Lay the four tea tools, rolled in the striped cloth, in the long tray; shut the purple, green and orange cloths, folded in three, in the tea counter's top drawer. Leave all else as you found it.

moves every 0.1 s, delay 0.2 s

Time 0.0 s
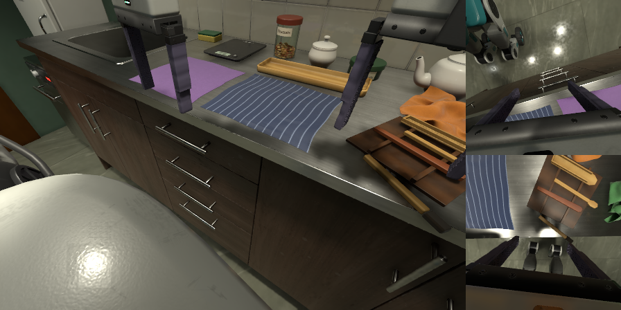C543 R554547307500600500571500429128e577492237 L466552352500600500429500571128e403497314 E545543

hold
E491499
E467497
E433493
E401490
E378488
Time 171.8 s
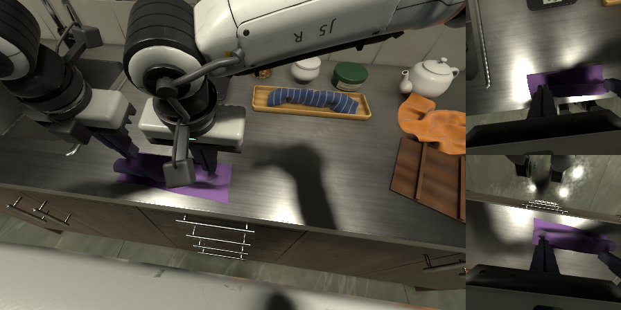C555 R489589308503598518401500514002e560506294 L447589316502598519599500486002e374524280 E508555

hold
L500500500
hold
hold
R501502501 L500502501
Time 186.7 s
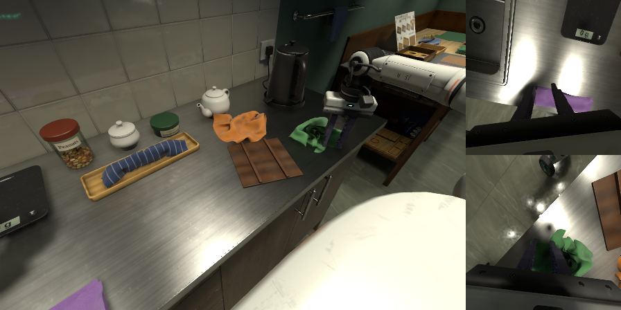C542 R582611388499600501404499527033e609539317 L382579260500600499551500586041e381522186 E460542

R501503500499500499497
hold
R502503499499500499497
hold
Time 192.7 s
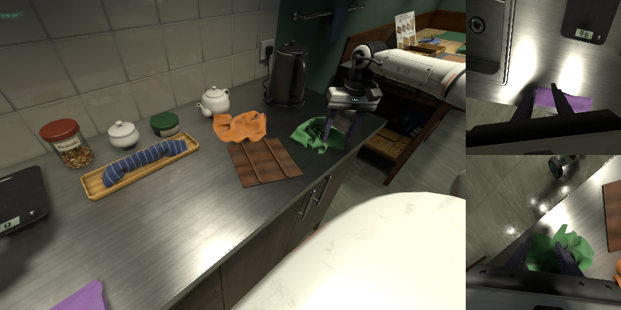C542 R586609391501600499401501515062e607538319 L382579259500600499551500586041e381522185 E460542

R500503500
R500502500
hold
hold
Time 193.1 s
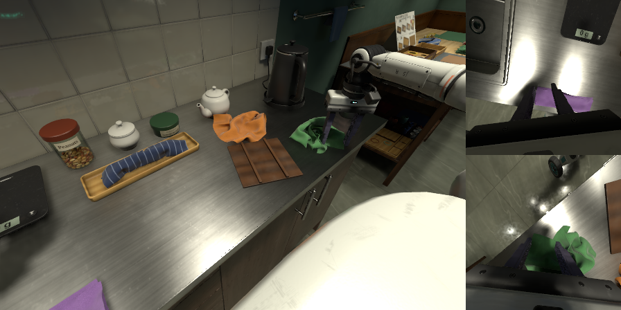C542 R586611391501600499401501515062e607538319 L382579259500600499551500586041e381522185 E460542

R501502500
R501503500
R501503500500500500500
R501504500
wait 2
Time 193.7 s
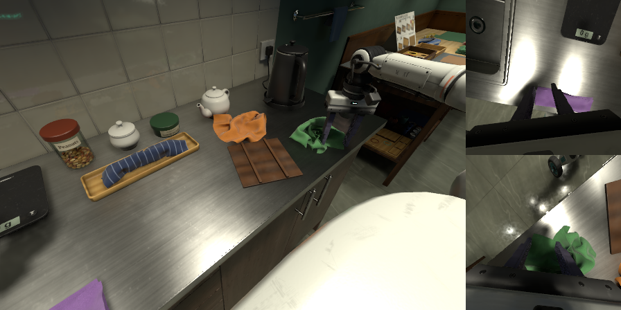C542 R586611391500600500401500515062e607538319 L382579260500600499551500586041e381522186 E460542

R501504500
hold
R501505500
hold
hold
R501504500
hold
hold
R501504500500500499497
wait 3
R501505500500500499497
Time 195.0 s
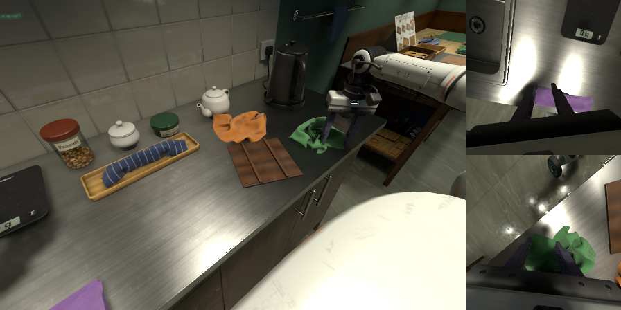C542 R586611391499600500401499515060e607538319 L382579260500600499551500586041e381522186 E460542

hold
R502504500499500498497
hold
R502505499500501498497
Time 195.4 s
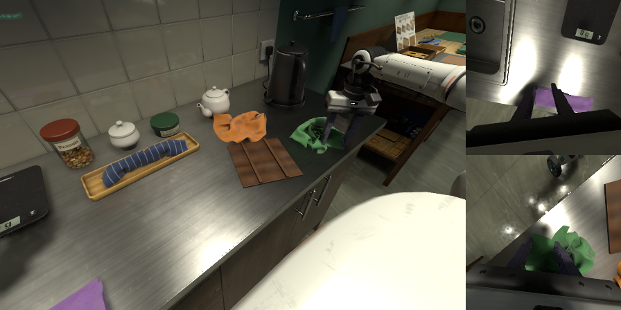C542 R585611391499600499401499514054e607538319 L382579260500600499551500586041e381522186 E460542

hold
R503505500500500499497
R503504500
R503504499499500498497
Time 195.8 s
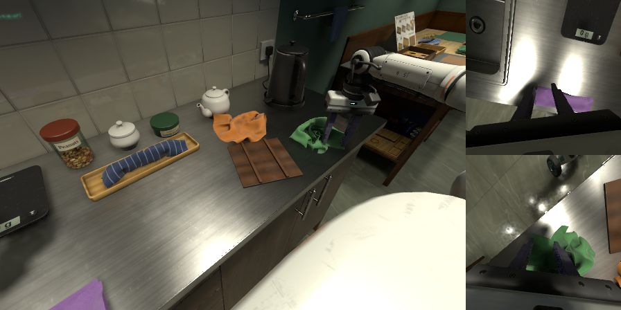C542 R585611391499600500401499515049e607538319 L382579260500600499551500586041e381522186 E460542

hold
R503505500500500499497
R503505500500500499500
R503504499499500498497
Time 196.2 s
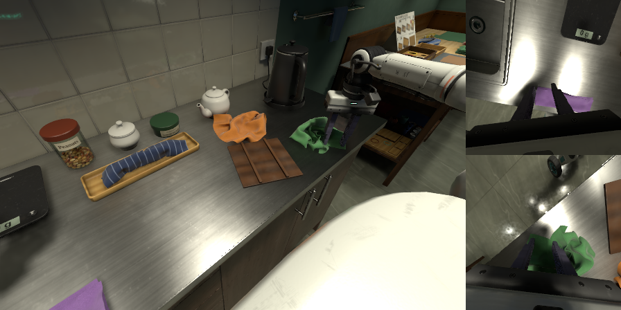C542 R585611391499600500401499514043e607538319 L382579260500600499551500586041e381522186 E460542

hold
R502505500500501499497
hold
R503505500500500499497
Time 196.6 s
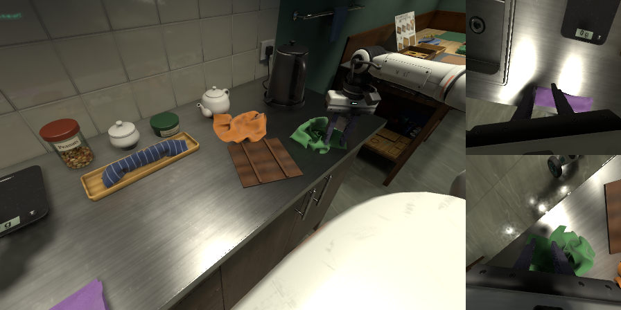C542 R585611391499600500401499515038e607538319 L382579260500600499551500586041e381522186 E460542

hold
R503504499499500498497
hold
R502505500500500499497
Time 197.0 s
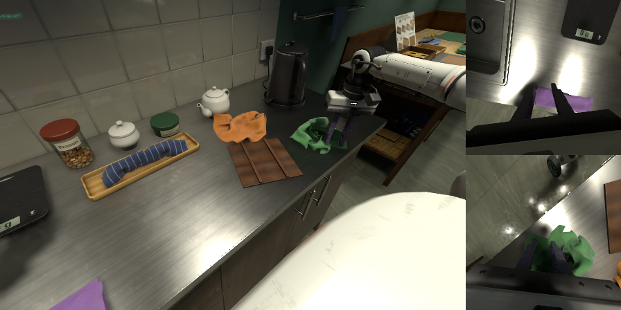C542 R585611391499600500401499515033e607538319 L382579260500600499551500586041e381522186 E460542

hold
R503504500500500499497
hold
R503505499500501498497
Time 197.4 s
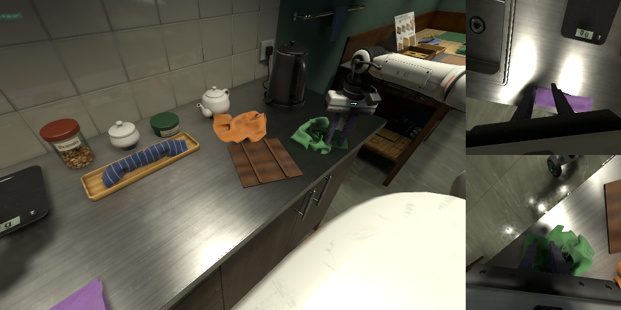C542 R585611391499600500401499514027e607538319 L382579260500600499551500586041e381522186 E460542

hold
R503504500499500499497
hold
R502505499500500499497
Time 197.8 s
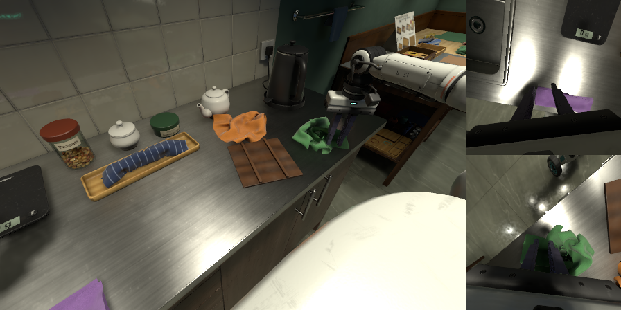C542 R585611391499600500401499515022e607538319 L382579260500600499551500586041e381522186 E460542

R502504499
R502504499499500499497
R502504500499500499500
R502504500500500499497
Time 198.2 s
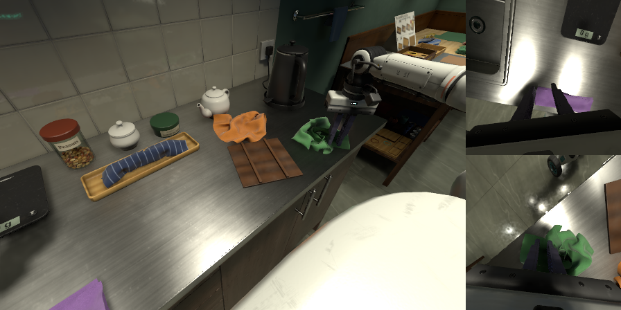C542 R585611391499600499401499515016e607538319 L382579260500600499551500586041e381522186 E460542

hold
R502504499500500499497
hold
R502504500499501499497
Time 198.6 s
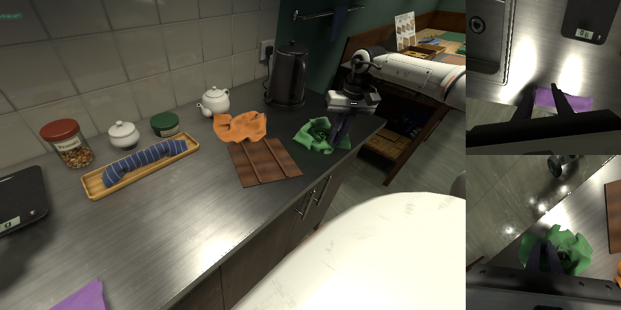C542 R585611391499600500401499514011e607538319 L382579260500600499551500586041e381522186 E460542

hold
R502504500500500499497
hold
hold
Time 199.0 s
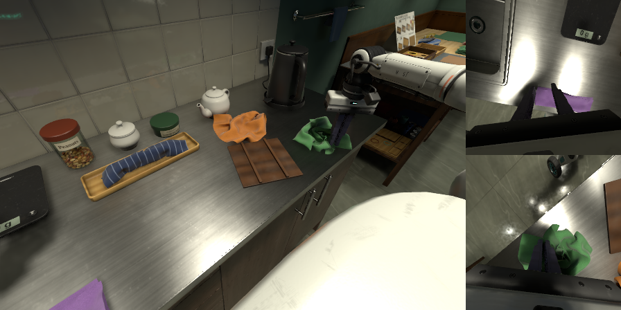C542 R585611391500600500401500515000e607538319 L382579260500600499551500586041e381522186 E460542

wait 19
R503505499
R504504498
R506504496
R507504494
R508504492
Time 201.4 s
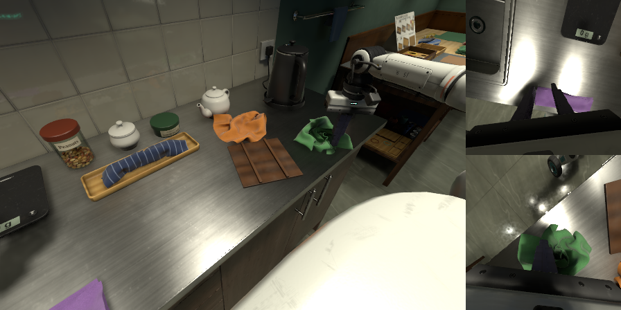C542 R586611390500600500401500515000e608538318 L382579259500600499551500586041e381522186 E460542

R509504490
R511503489
R510503490
R508503492
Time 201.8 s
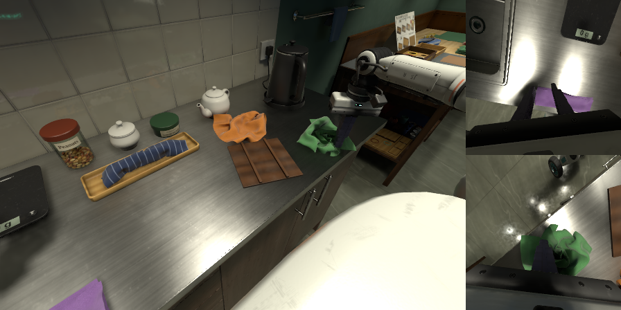C542 R589611387500600500401500515000e611539315 L382579259500600499551500586041e381522186 E460542

R507503493
R505503495
R503503496
hold
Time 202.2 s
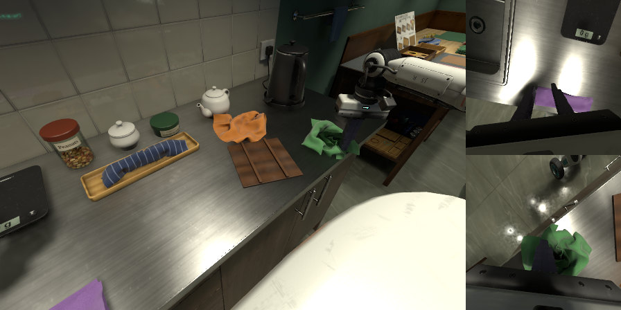C542 R592611384500600500401500515000e613540312 L382579259500600499551500586041e381522186 E460542

R502503499
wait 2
R502501499
R502499499501501500500
R501494500501502501500
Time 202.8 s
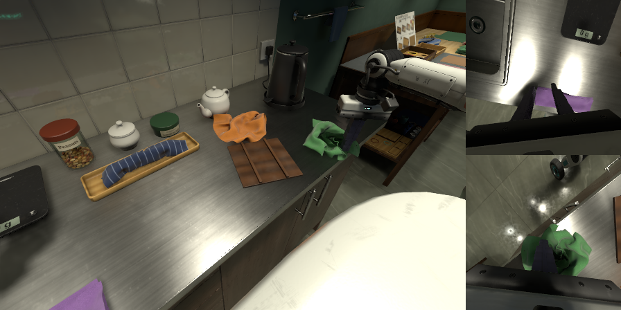C542 R592611384500600500401500515000e613540312 L382579259500600499551500586041e381522186 E460542

R501489500502503501500
R501484500503504502500
R502482500503505503500
R504483499503506504500
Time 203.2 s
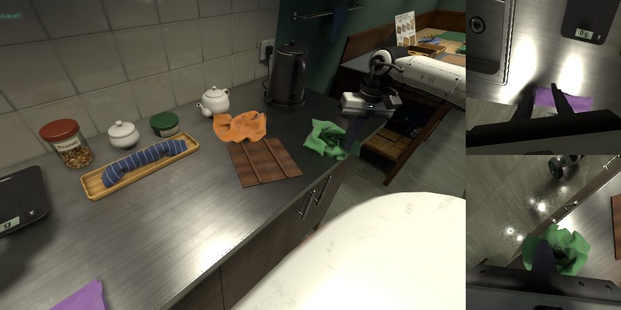C542 R593608383499600502402498518000e614540309 L382579259500600499551500586041e381521185 E460542

R506486497504507505500
R507491496506508508500e511511479
R507495496507509511500e512513475
R508497495508510512500
